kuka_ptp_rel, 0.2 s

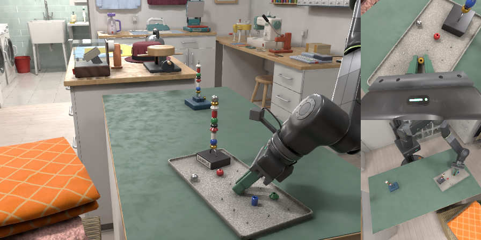R joints -33 67 63 -48 56 -66, 718 207 21, 38 -49 -79, -78 -62 0, 16. Torso joints 434. Base. Camera 1128 736 407, -42 -84 -34, -89 45 0

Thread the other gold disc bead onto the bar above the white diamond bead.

PTP_REL {A1 0.00, A2 -0.51, A3 -0.05, A4 0.27, A5 0.37, A6 -0.49}
GRIP(0.0)
